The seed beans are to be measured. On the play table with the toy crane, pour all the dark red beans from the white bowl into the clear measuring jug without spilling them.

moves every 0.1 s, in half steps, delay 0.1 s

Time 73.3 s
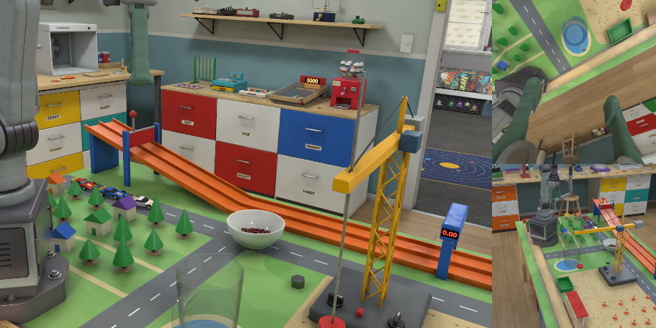C518 R464525415501600500525499403100

hold
R505506506
R511516515
R522532531504500501500
R535550550507502500497
R543564563510504503500
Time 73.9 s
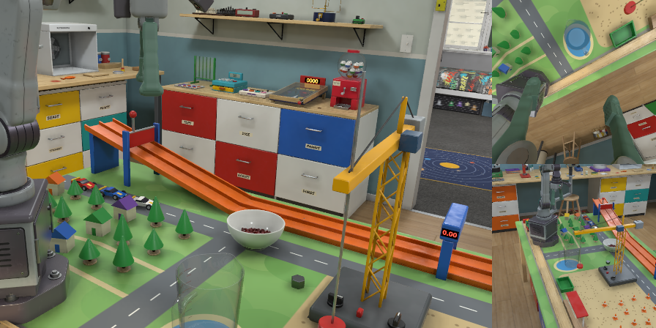C518 R467530420500600502525501403097

R545568567515504503493
R547570569516504502500
R547570569516504502491
R547570569516506502500
R547570569516506502491
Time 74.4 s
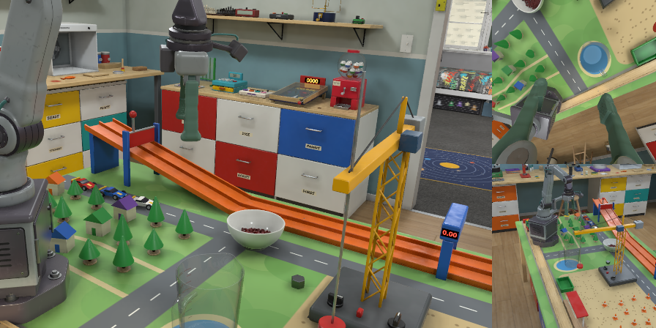C518 R480549438498599515521515403081

R547570569518504503500
R545572567518504503491
R545572567517504500500
R545572567517504500490
R543572566516506502500
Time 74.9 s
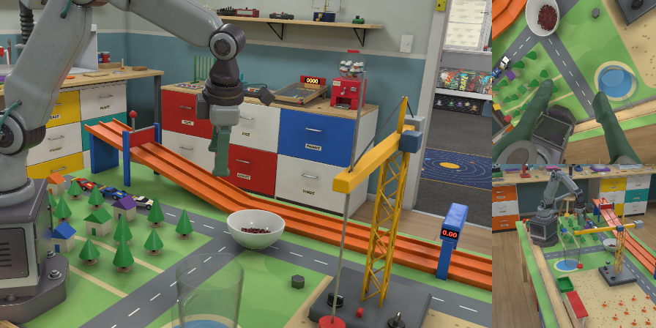C518 R493569457496595530516530406061

R543572566516506502493
R543572566516504502500
R543572566516504502500
R542574565517506500500
R540576564517506500500
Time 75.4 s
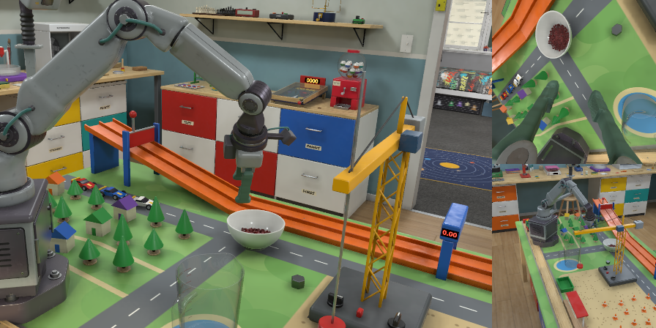C518 R504589475495590544511544411049

R540576564516504502500
R537578564516504502497
R532578561513504499500
R527580554510502500500
R519566541506502499500
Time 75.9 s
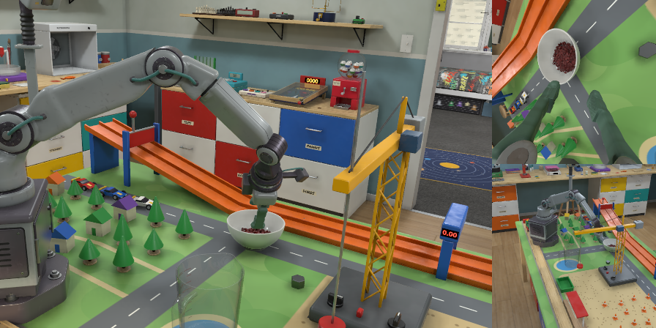C518 R514611493495583556507556417046

R510546527
R505524514
R502510504
hold
hold
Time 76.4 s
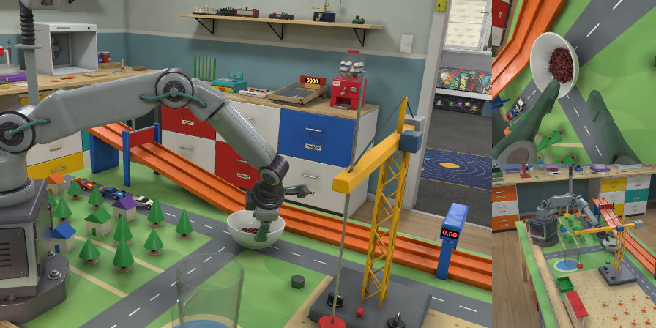C518 R516620498496582557506557418046

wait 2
R501518508
R501536518
R500548527
R500552530500500500493
R500546527
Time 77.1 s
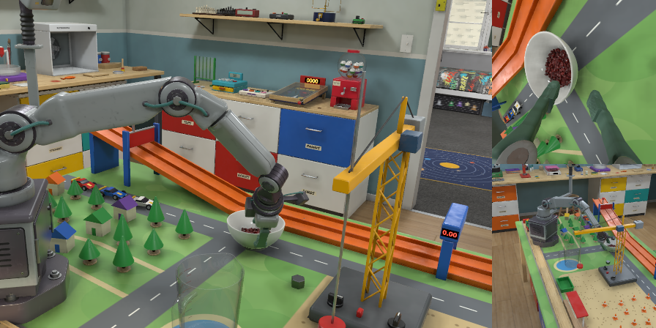C518 R516626501495582557506557418046

R500538524500500500490
R499526519
R499518512
R501510506
hold
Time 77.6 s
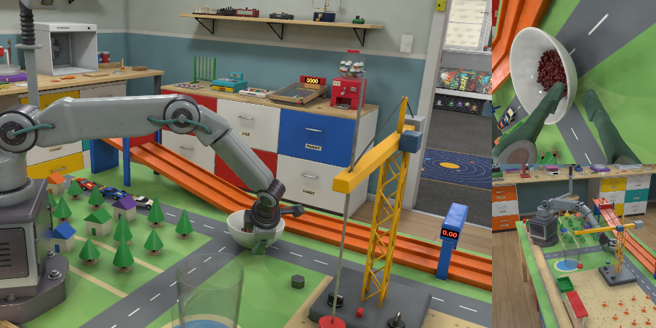C518 R516636507495582557506557418031

hold
R500498500501500498468
hold
R500500500500500500500
hold
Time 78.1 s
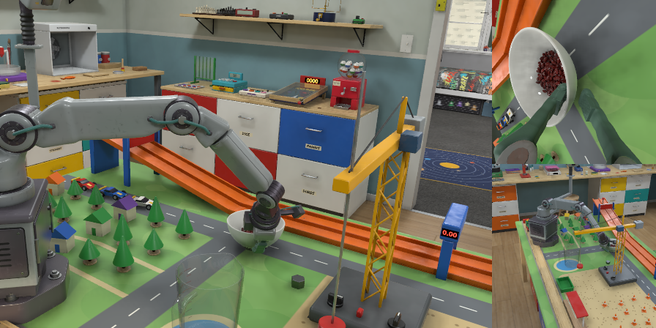C518 R516636508496582557506558419009

hold
hold
hold
hold
R498486499
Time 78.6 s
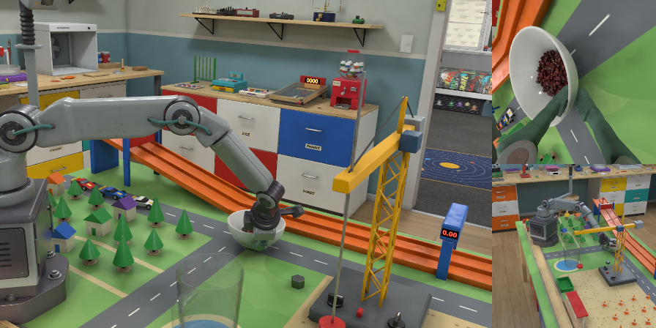C518 R516636508496582558507558419004

R500468497
R499438494
R496416485
R496422478
R496444478
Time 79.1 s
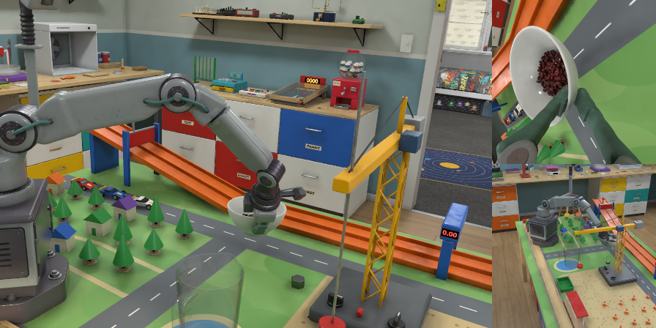C518 R515622505496582557507557418004

R495472486
R498490496
R500498500
hold
R501496498
R499488494
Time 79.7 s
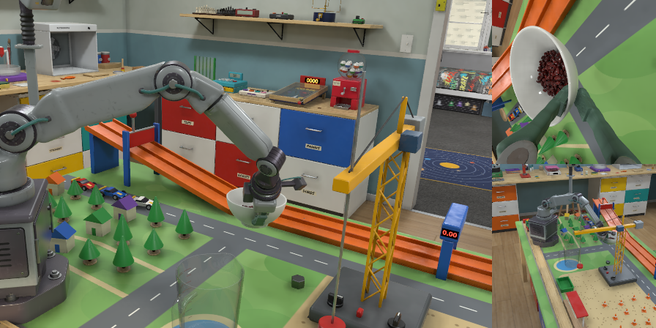C518 R514617503496582557506557418004

R498474486504500501500
R496456468504498501500
R495442449503494500500
R492442432503490500500
R492446420503490500500
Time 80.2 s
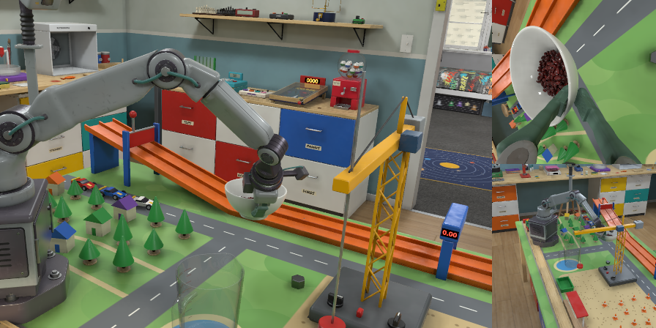C518 R513607494494582557509558419004

R492450413498488499500
R490452409490488497500
R491456407480488497500
R491458407475490497500
R491460404472490497500
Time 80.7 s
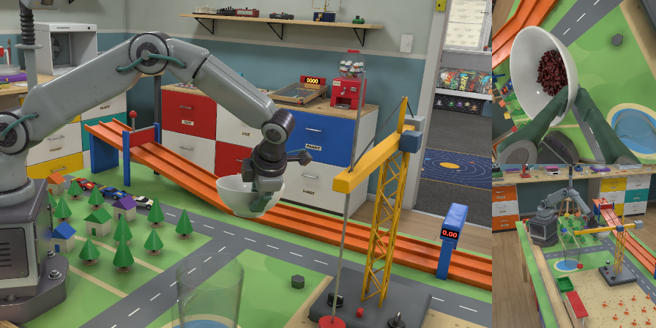C518 R511595469489588547519548414004

R489462403471488499500
R489464403470488498500
R490468401468488499500
R490472401468490499500
R489474403468490499500
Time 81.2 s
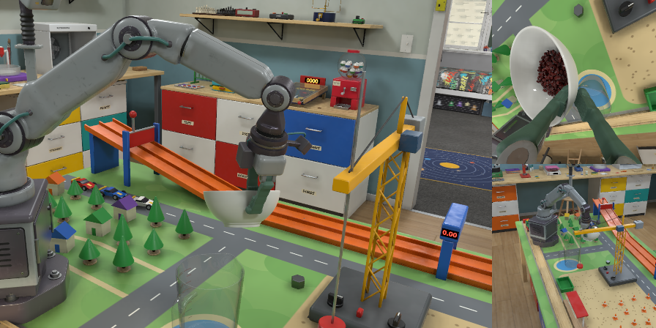C518 R507585443488598518530521407004

R487476402467490501500
R486482403467490501500
R485486402467494498500
R483490401468498496500
R482496405474498498500
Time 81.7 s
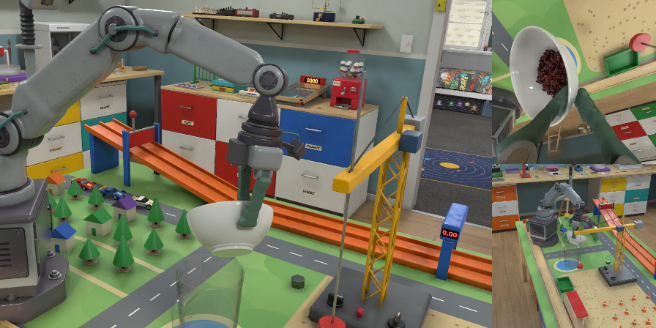C518 R503580416489598486537491407004

R484502417481500499500
R489506440488500499500
R493506465
R496504485
hold
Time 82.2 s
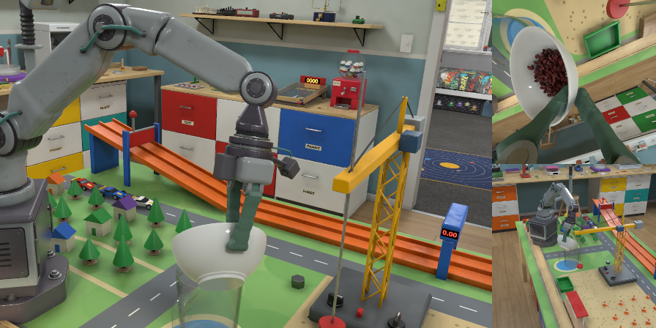C518 R500581399490596473537478410004

hold
hold
hold
hold
hold
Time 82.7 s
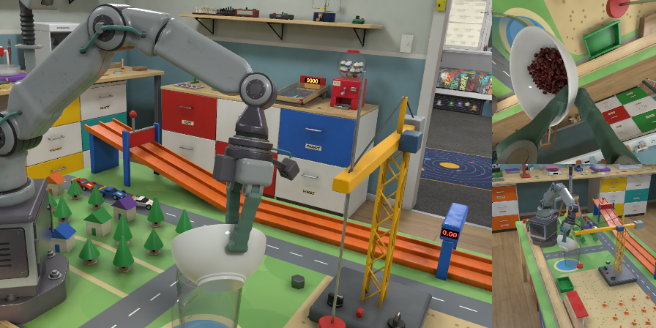C518 R500582399490596473537479410004

hold
hold
hold
hold
R499494504494500501500
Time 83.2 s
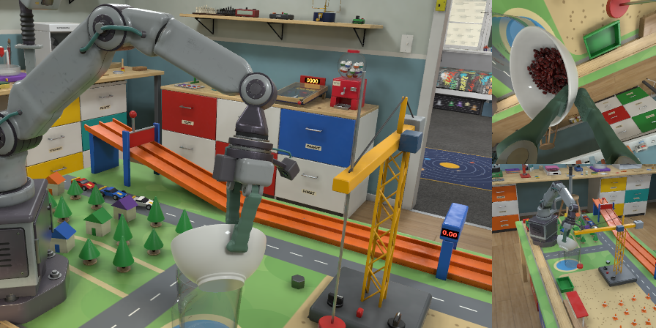C518 R500582399490596473537479410004

R497490510487500498500
R494484518478500496500
R490482525471500496500
R490482527468500496500
R491482526471500496500
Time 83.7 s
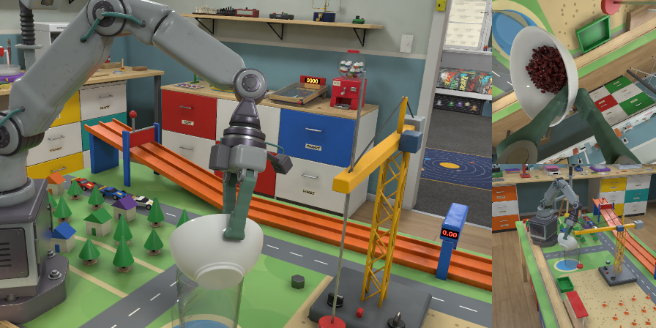C518 R499579403493589455536460416004

R492484524474500496500
R494486522476500495500
R495490521480500497500
R496492519481502499500
R497492518481502499500
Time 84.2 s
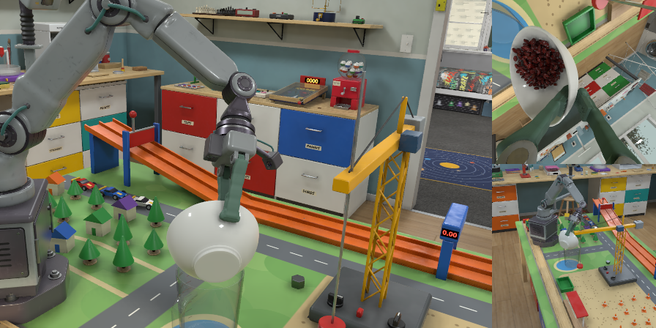C518 R497576409497576435534440428004

R497494518484500498500
R497494518484500498500
R496494519484500498500
R497496518484500498500
R497496518482500497500
